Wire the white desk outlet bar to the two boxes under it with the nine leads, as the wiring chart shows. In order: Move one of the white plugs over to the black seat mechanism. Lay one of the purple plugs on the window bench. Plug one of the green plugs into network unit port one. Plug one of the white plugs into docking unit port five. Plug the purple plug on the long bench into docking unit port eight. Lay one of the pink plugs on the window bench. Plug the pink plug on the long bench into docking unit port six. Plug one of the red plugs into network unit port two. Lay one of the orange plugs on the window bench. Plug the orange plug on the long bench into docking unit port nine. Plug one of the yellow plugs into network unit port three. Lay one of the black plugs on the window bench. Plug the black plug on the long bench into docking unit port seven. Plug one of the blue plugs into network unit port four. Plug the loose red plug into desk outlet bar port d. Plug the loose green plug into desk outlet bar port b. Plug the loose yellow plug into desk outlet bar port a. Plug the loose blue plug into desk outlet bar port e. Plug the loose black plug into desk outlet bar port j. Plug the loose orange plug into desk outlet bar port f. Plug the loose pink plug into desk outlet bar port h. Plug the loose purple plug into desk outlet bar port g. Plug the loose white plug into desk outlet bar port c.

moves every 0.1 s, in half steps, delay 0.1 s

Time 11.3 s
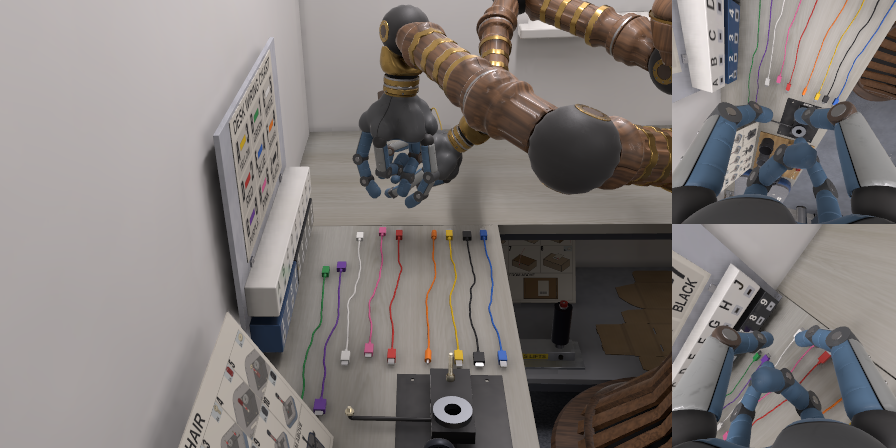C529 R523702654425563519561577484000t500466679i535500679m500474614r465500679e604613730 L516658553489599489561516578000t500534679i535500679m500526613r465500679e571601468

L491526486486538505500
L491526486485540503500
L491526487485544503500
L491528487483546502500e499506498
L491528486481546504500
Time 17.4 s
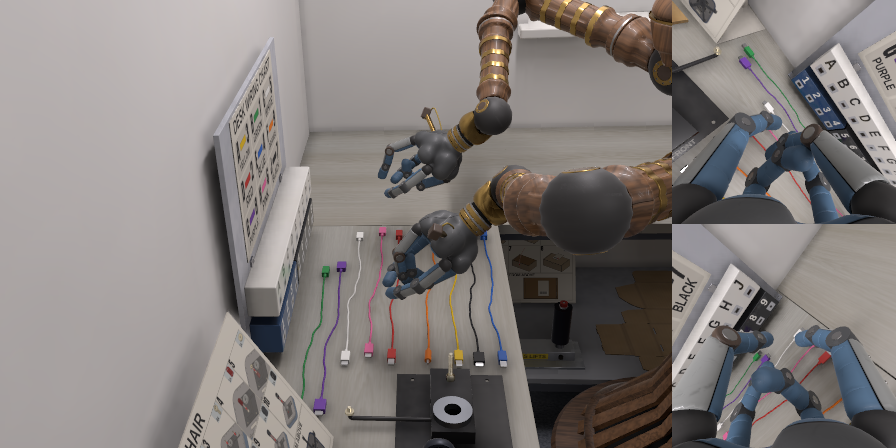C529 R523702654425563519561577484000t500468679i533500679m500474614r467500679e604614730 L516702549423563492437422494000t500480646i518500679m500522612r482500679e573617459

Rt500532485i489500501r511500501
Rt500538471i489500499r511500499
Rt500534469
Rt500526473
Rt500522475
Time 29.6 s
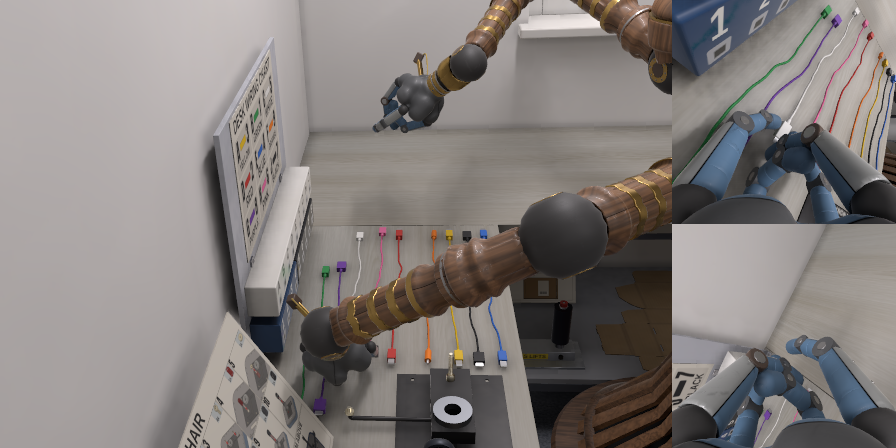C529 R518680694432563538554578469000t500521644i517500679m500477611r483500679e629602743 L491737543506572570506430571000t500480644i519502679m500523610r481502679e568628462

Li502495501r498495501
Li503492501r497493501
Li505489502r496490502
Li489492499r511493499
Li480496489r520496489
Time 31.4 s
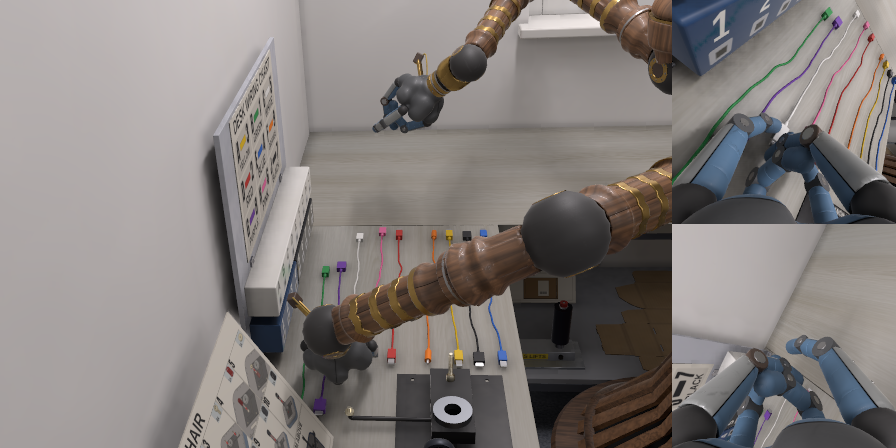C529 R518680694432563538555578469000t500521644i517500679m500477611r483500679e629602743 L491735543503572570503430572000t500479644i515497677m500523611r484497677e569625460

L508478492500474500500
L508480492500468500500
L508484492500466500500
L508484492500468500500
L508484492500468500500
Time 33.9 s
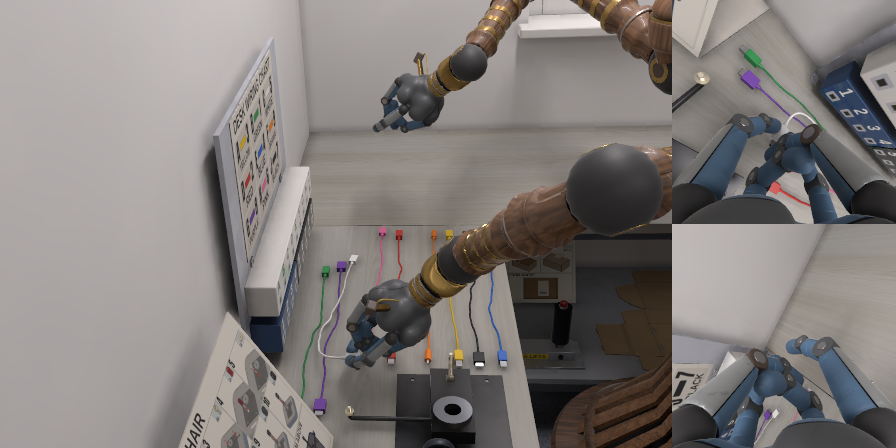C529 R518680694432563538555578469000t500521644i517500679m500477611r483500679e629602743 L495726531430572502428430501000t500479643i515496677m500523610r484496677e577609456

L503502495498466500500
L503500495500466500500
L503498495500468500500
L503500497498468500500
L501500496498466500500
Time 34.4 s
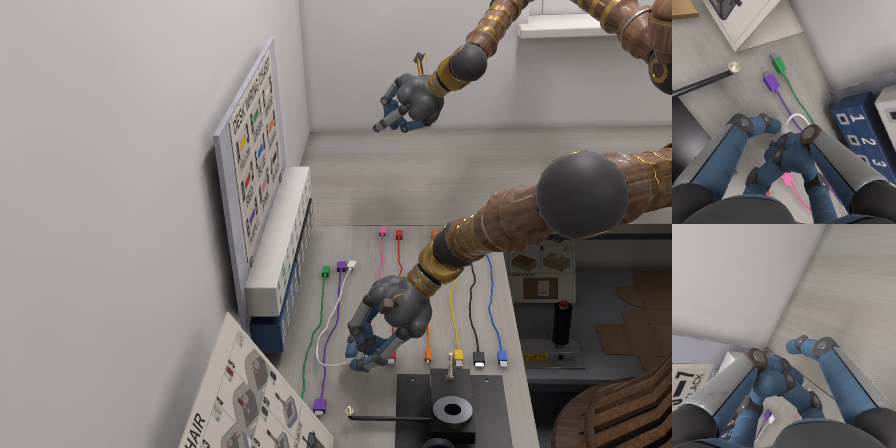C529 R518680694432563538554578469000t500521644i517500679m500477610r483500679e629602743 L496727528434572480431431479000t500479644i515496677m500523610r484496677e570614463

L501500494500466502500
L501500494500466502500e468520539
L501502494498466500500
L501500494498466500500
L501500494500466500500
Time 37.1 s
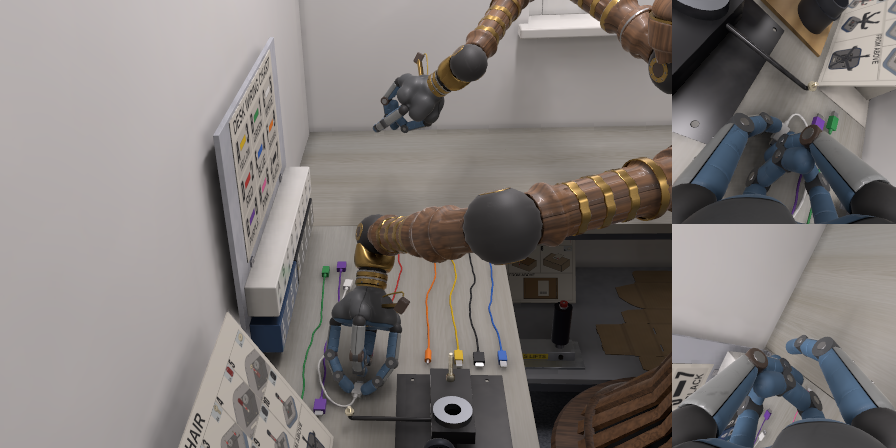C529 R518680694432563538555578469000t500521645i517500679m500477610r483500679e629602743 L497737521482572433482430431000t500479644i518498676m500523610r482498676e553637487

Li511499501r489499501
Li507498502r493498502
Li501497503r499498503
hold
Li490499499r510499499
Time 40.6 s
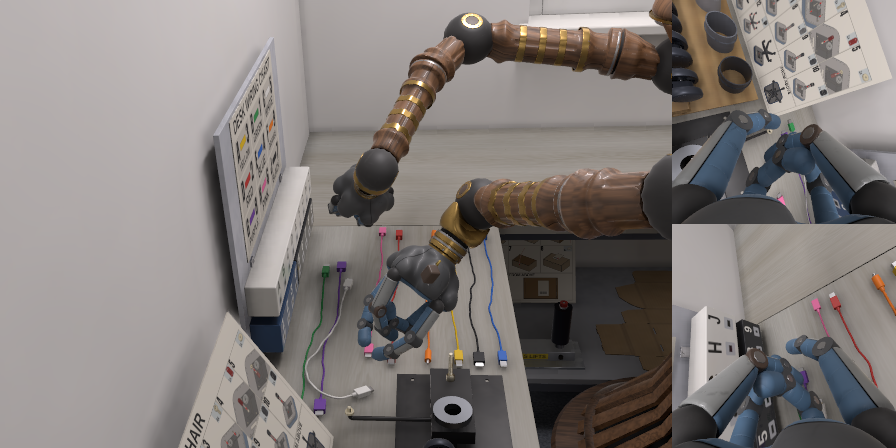C529 R498710629487568572513573433000t500521644i517500679m500477610r483500679e565627655 L506693495433566466441425470000t500479643i520500678m500523609r480500678e605605436

R472556444496524501500 L511468470499530504500
R473566460498516501500 L514468468501530504500e600488463
R477566476498510501500 L514466466501532504500e606508462
R486550490 L515466464499532504500e605514466
R493528502 L511470470501528504500e587500480
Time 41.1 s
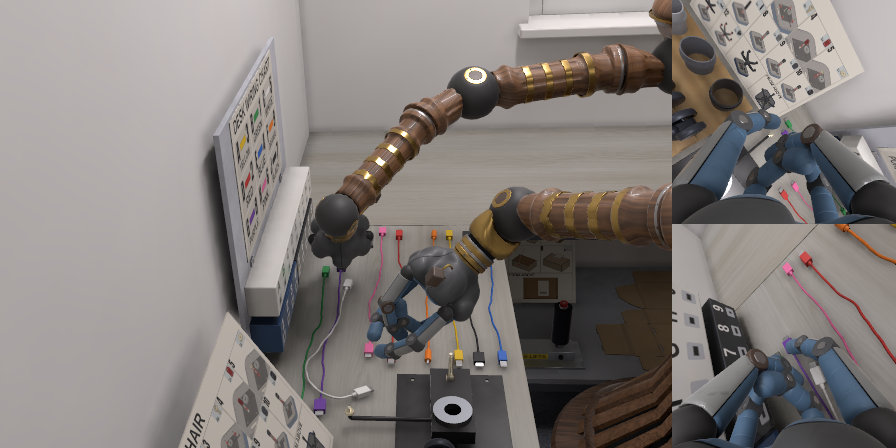C529 R491726617501570571500571430000t500521643i517500679m500477610r483500679e566645631 L508685487425564486437423489000t500480645i520500678m500524609r480500678e633603426

R496510507 L509476480501520502500e558490491
R501502506500498502500 L505484489501512502500
R501500504
L502500500500502500500
hold
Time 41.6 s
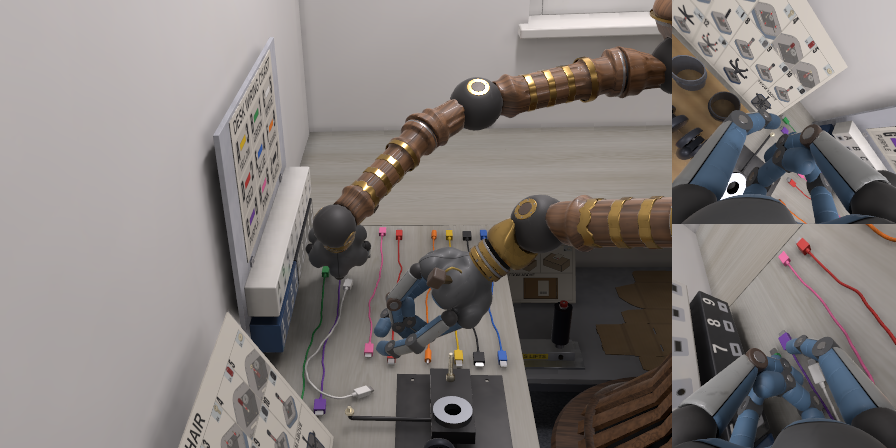C529 R490729617500570571500571430000t500521645i517500679m500477610r483500679e566646631 L510680483422563497437422497000t500479643i520500678m500523609r480500678e642601424

hold
hold
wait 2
R505498505
R504498507 L501498504
hold
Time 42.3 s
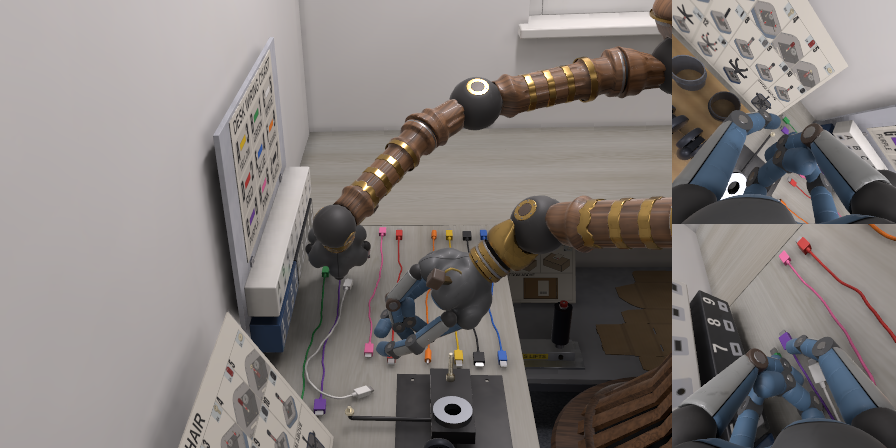C529 R490728618500570571500571430000t500521644i517500679m500477610r483500679e566646632 L510681483422563497437422497000t500479644i520500678m500523609r480500678e642601424

hold
hold
Ri505500500r495500500
hold
hold
hold
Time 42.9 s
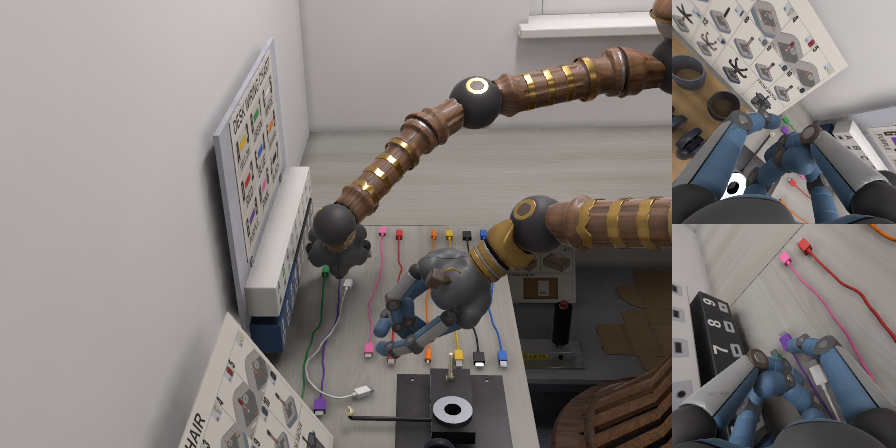C529 R490728618500570571500571430000t500521643i521500679m500477610r479500679e566646632 L509681483422563497437422497000t500479644i520500678m500523609r480500678e641601424

hold
hold
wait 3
R504504509
R504510517
R503520530500498500500
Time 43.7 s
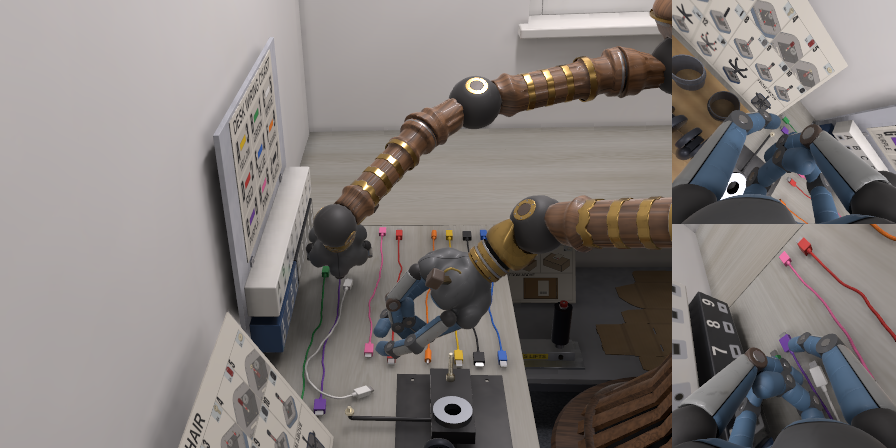C529 R490730620500570571500571430000t500521643i522500679m500477610r478500679e566646634 L509681483422563497437422497000t500479643i520500678m500523609r480500678e641601424

R502526535500496500500
R503528532
R504526519
R504522509
R503518503r498504500
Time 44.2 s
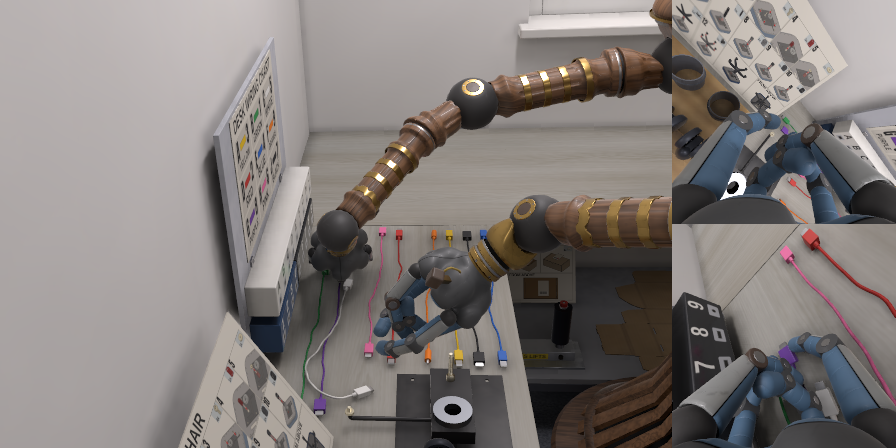C529 R490737626499570572501572430000t500521644i522499679m500477609r479496678e565649639 L510681483422563497437422497000t500479644i520500678m500524608r480500678e642601424

Rr497509501 L502498500
Ri501503500r495515501
Ri502506500r494517502
Ri503508500r492518503
Ri489505499r511514499
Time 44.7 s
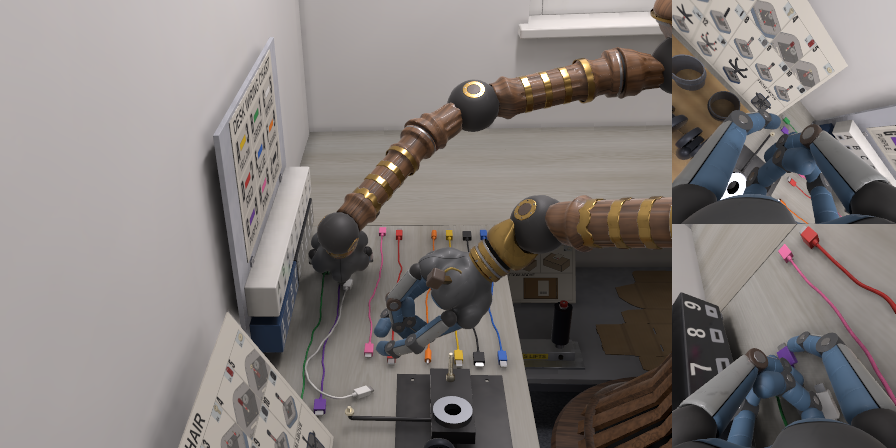C529 R490737626498570572501572430000t500521643i522500678m500477610r480497677e566650639 L510681483422563497437422497000t500479643i520500678m500523609r480500678e641601424

R502510499i480502489r517508493
Ri478502487
Ri482503487r512509492
Ri484503490r512511493
Ri485503491r512512493
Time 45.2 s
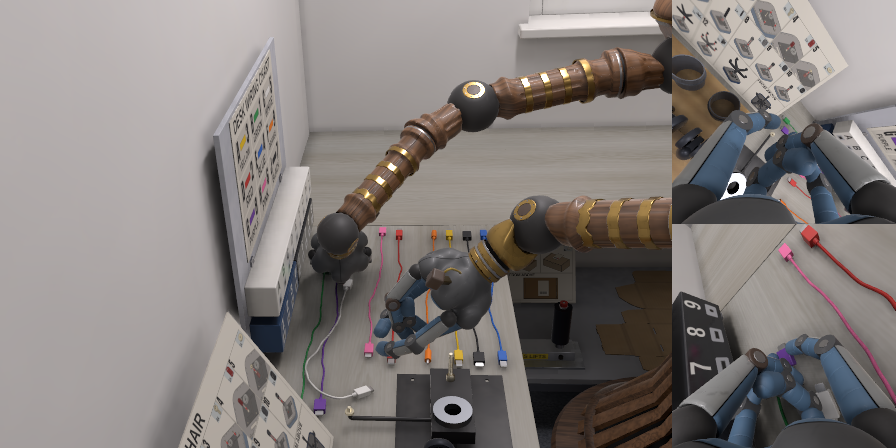C529 R490737626498570572501572430000t500521644i517500676m500477610r482495678e566650638 L509681483422563497437422497000t500479644i520500678m500524608r480500678e641601424

Ri486502492
Rr511512494
Ri487502492
Ri487502493
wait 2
R505492505
R506478516e498480518
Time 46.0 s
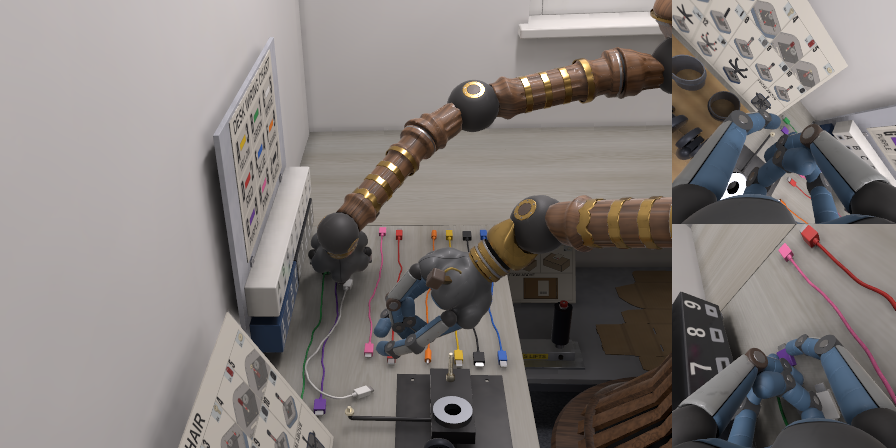C529 R490737626498570572501572430000t500521643i517500676m500477610r482496678e565649639 L510681483422563497437422497000t500479644i520500678m500524608r480500678e641601424

R512470536e496470542
R515468555498498500500r512503493e495468565
R517468574i492501495r513500494e498466578
R519470583500498498500i494502496r513499494e503464579
R521472590i495503497r513499494e509464580
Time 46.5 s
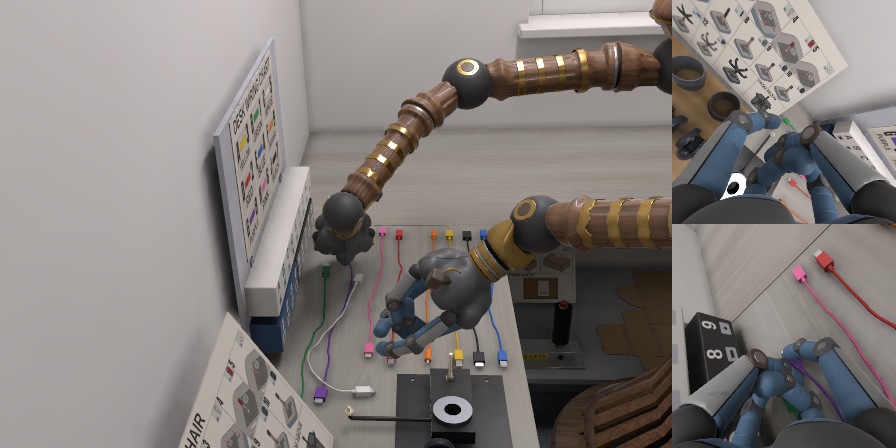C529 R493729642497570571503571430000t500521644i511502673m500477609r489508675e565638659 L510681483422563497437422497000t500479643i520500678m500523609r480500678e642601425

R522476594i493503496r509500496e514470586
R523482600500498500500e516474586
R524494603e521478583
R523498600e523484576
R524500596500498500500e524488572
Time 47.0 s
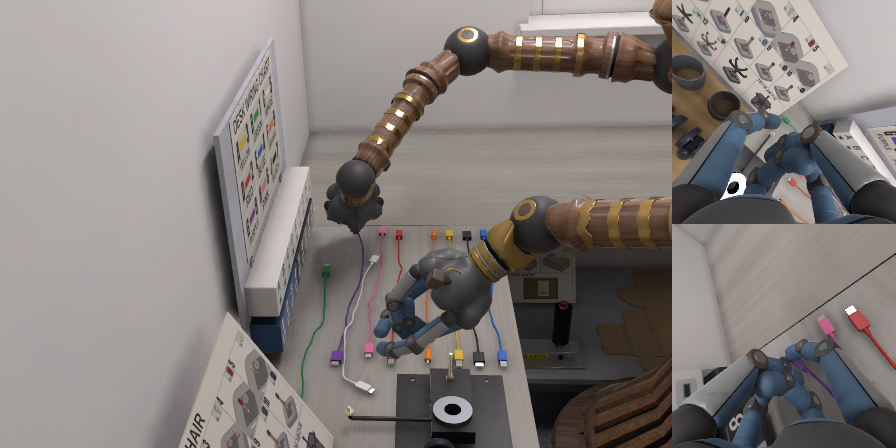C529 R499725666495570571504571430000t500521643i512504674m500477610r491509674e570630684 L509681483422563497437422497000t500479644i520500678m500524608r480500678e642601424

R522502594e527488568
R522502596e528490564
R522504596500500498500e530488561
R522502596500498498500e531490559
R522502594e533490558
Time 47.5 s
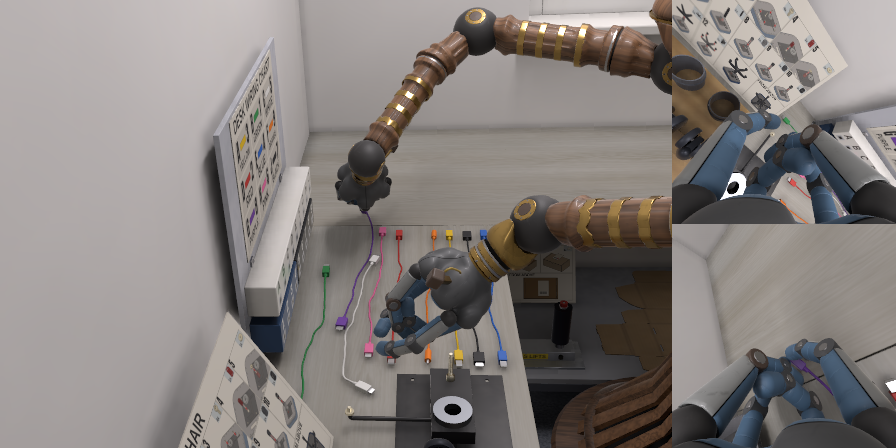C529 R504726692495570571505572430000t500521642i512504674m500477610r491509674e579626703 L509681483422563497437422497000t500479642i520500678m500523609r480500678e642601424

R522504594500498500500e536488556
R522504594e538488555
R522502596500498500500e539490553
R522504594e539496551
R523506592500498500500e540498549
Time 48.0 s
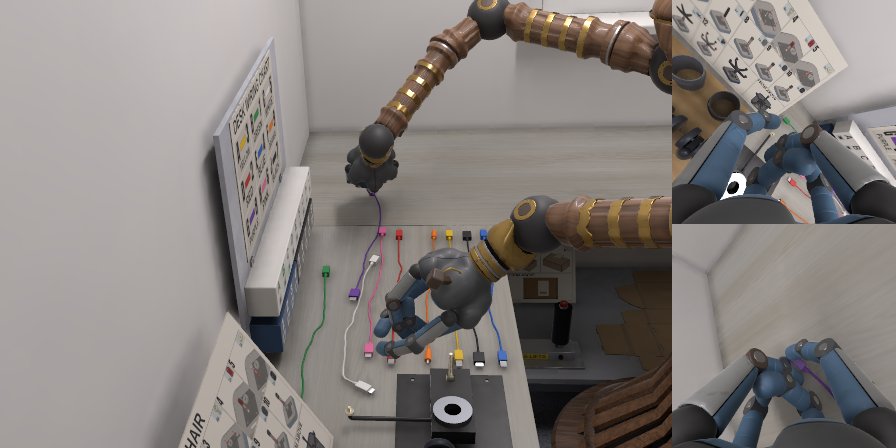C529 R510728718493570571507571430000t500521644i512504674m500477609r491509674e590622718 L509681483422563497437422497000t500479644i520500678m500524608r480500678e642601424

R520514579e534502539
R516522562500498502500e521510526
R508532535
R504534515
R503528505
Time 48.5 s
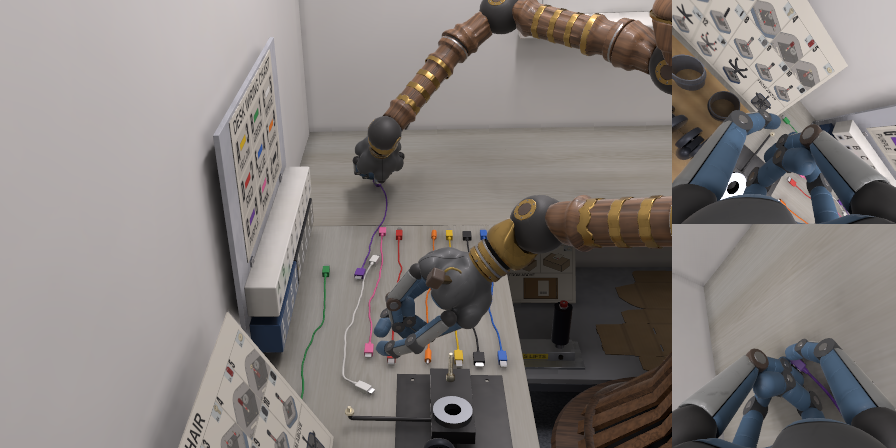C529 R514733734492570571507571430000t500521643i512502674m500477609r492507674e595625725 L510680483422563497437422497000t500479642i520500678m500523609r480500678e642601424

R503526503i493505496r507504496
Ri492506496r508506496
hold
R501520502
hold
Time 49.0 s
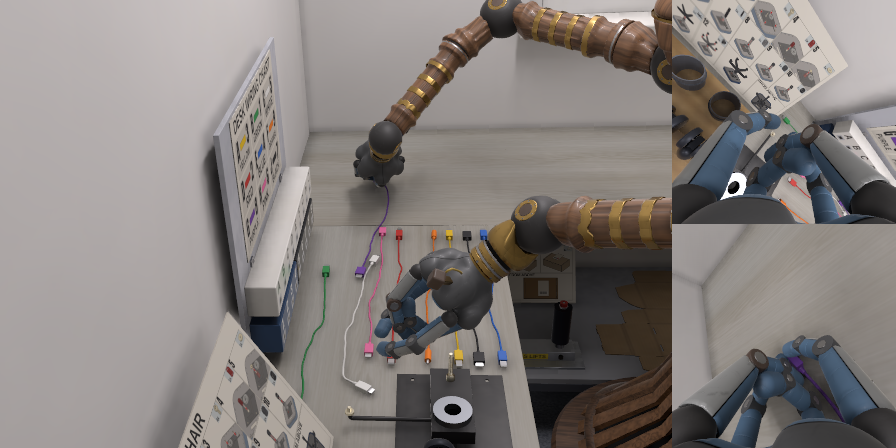C529 R514735734492570571507572431000t500521643i514498675m500477610r495502673e595626725 L510681483422563497437422497000t500479644i520500678m500524608r480500678e641601424

hold
Ri508501500r490500503
Ri511500500r489500501
Ri511501500r489502501
Rt500514476i511504499r489504500
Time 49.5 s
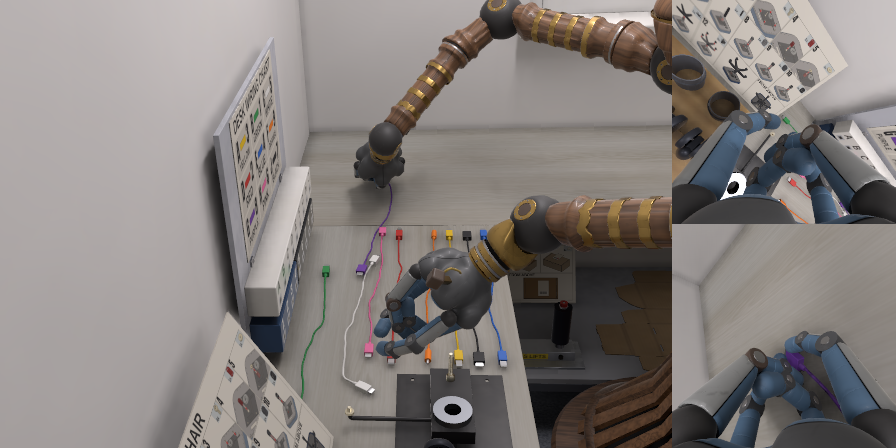C529 R514737734492570571508571430000t500521642i525497676m500477609r487501673e595627725 L509681483422563497437422497000t500479642i520500678m500523608r480500678e641601424

Rt500514476i505503499r486502502
Rt500514478i499501500r483502505
Rt500513479i495499500r480500508
Rt500513479i495499500r488499506
Ri496499500r498499504
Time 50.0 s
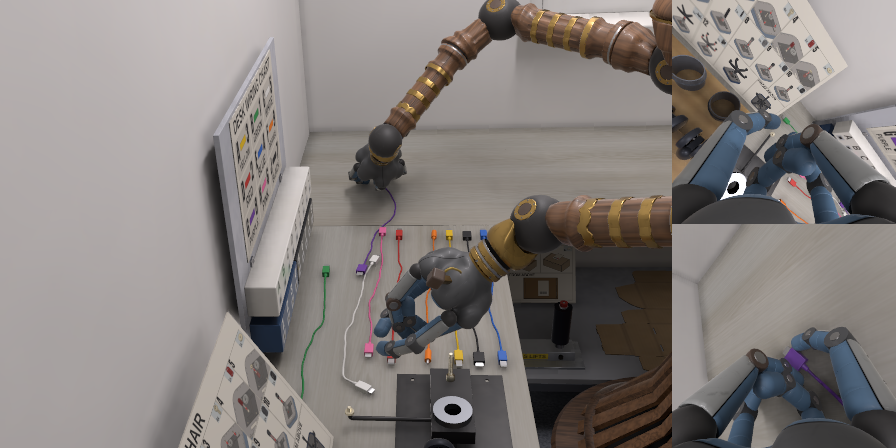C529 R514737734492570571507571430000t500521644i526498675m500477609r468500678e595627725 L510680483422563497437422497000t500479644i520500678m500524608r480500678e642601424

Rr510501500
Rr511503500
Rr513506498
hold
hold
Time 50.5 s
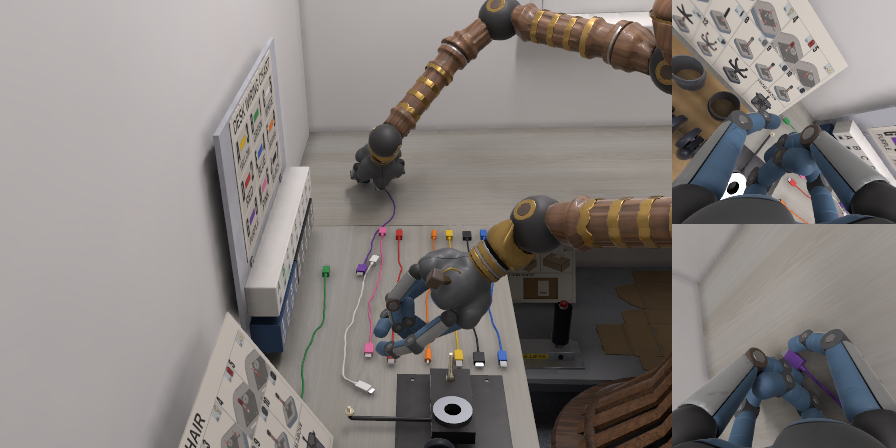C529 R514737734492570571507571430000t500521645i524498675m500476608r479500679e595627725 L509681483422563497437422497000t500479642i520500678m500523608r480500678e642601424

Rr503504499
hold
Ri497502503r502503499
Rr497503499
Ri499502503r492503500
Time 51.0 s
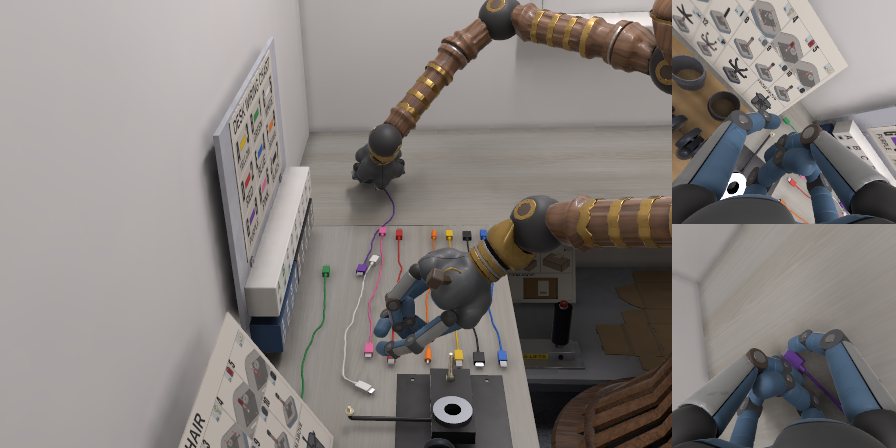C529 R514737734492570571507571430000t500521643i523499677m500477609r483501677e595627725 L509681483422563497437422497000t500479644i520500678m500524608r480500678e642601424

Ri499502502r489502500
Rr489502500
Ri501503502r487501502
Ri502504501r491499503
Ri503505501r499498504
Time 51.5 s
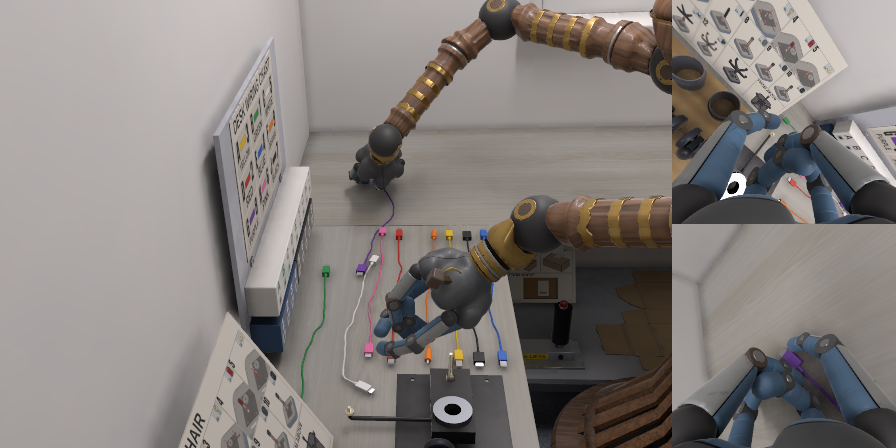C529 R514737734492570571507571430000t500521643i521499680m500476608r470502677e595627725 L510681483422563497437422497000t500479642i520500678m500523608r480500678e642601424

Ri504505500r511497501
Ri504506499r511499500
hold
Ri500500501r501502499
Ri499500502r499502499
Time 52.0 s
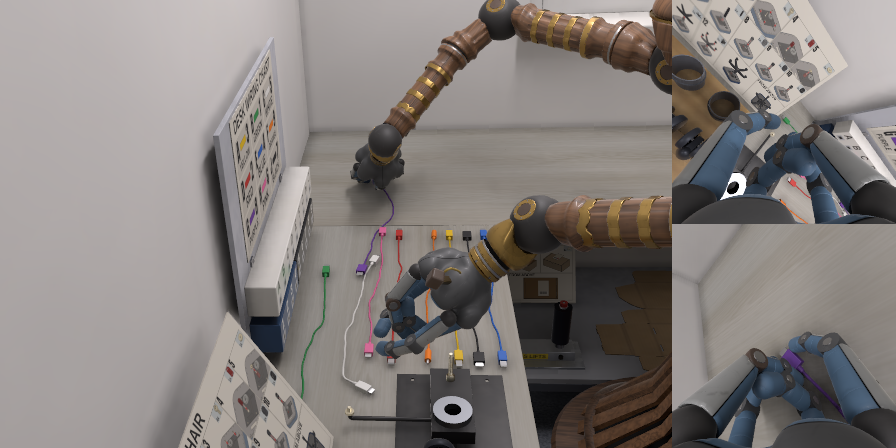C529 R514737734492570571508571430000t500521644i523500678m500477609r479499679e595627725 L509681483422563497437422497000t500479644i520500678m500524608r480500678e642601424

R502502500500498500500i499500503r498502499
R504498499498492500500i499501502r497502499
R507496496498486500500i500502501r497503499
R512490493498476500500i501504500r498501500
R514488491496470499500i502504498r500499501e537482534
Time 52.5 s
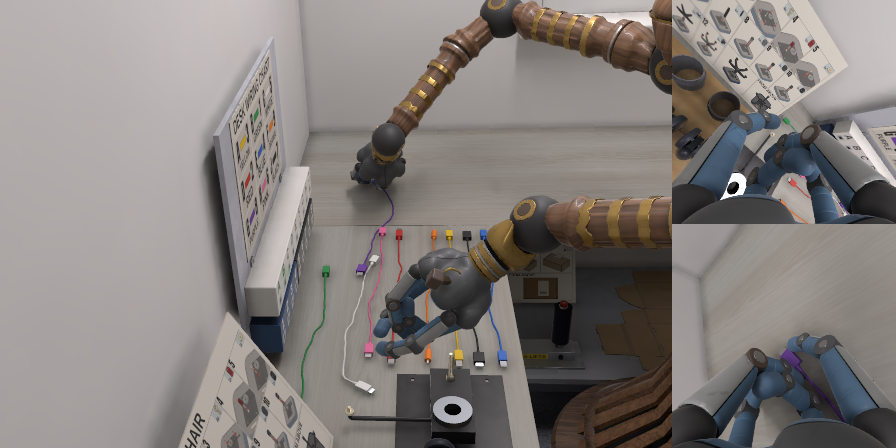C529 R514736733487571570514571431000t500521643i521500680m500477609r476502677e598624727 L509681483422563497437422497000t500479642i520500678m500523608r480500678e642601424

R514494493496474501500i502501498r502498501e537502536
R509506496498482501500i501499499e525512525
R504516499498490500500i500498500r502499501e508520510
R502518499e500516502
Ri500500501e495510497
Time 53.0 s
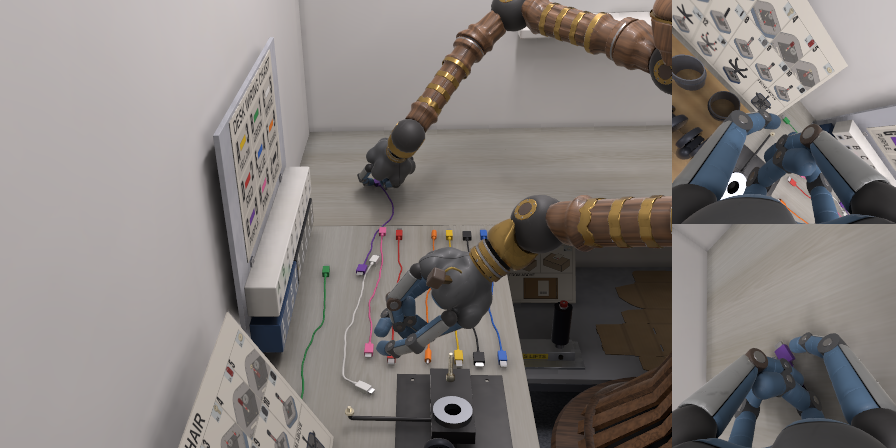C529 R516737731475572565526569433000t500521644i522499678m500476608r478499678e604625733 L510680483422563497437422497000t500479644i520500678m500524608r480500678e642601424

R501508502i500503501r499503501
Ri500506501r498506502
Ri501508502r497508503
Ri489506499r511505499
Ri478504487r522504487
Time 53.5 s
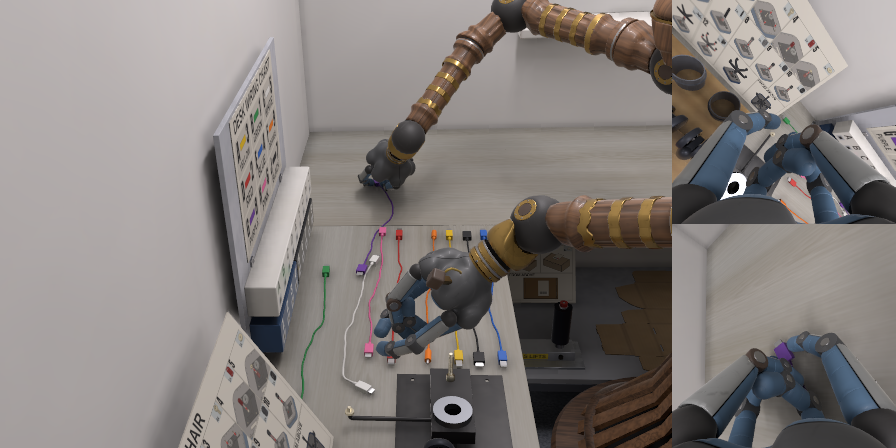C529 R516737731475572565526570433000t500521643i521499680m500477609r480499679e604625733 L510681483422563497437422497000t500479642i520500678m500523608r480500678e642601424

hold
R503510503i483505488r517505488
Rr515505490
Ri484506490r515505491
hold
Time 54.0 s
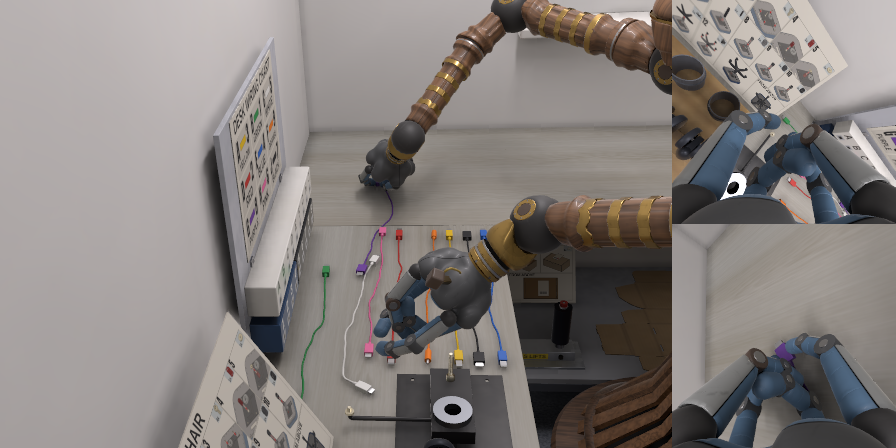C529 R516737731475572565526570433000t500521642i518498677m500477609r483499676e604625733 L509681483422563497437422497000t500479644i520500678m500524607r480500678e642601425

hold
hold
hold
R503492503500502500500
R501476506500506500500
R492456523500516500500
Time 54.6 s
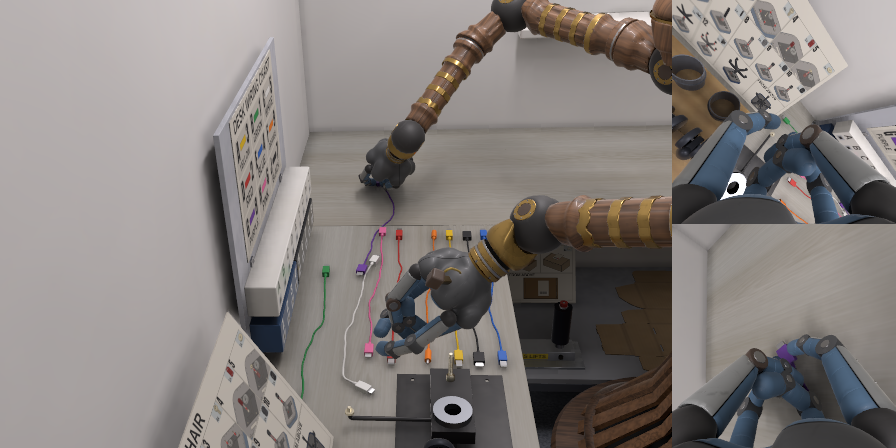C529 R516735732476572566525570433000t500521643i518503677m500477608r483504676e604624733 L509681483422563497437422497000t500479643i520500678m500523608r480500678e642601425

R485446537500524500500
R480456549498532500500
R479474554500536500500
R479492553500534500500
R480504549500532500500e466532471
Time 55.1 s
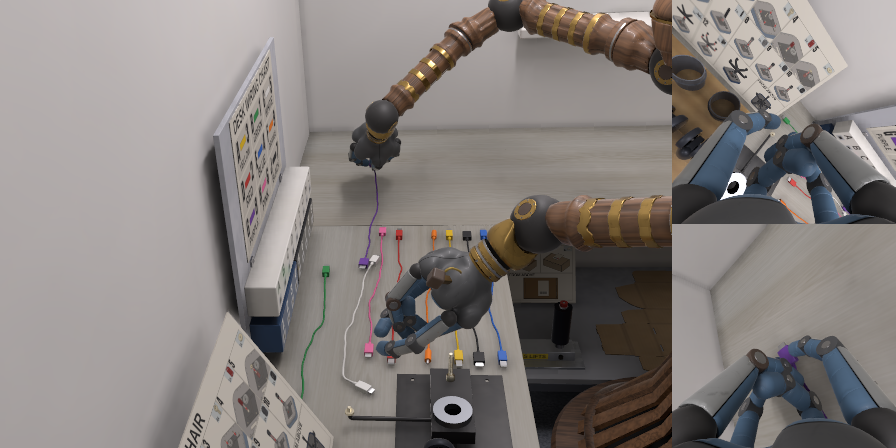C529 R511726745496572569505569428000t500521643i518504677m500477609r483505676e600625729 L509681483422563497437422497000t500479644i520500678m500524607r480500678e642601424

R480512547502530500500
R484516541502526500500
R490524531502520500500
R495528521501514502500
R498532510
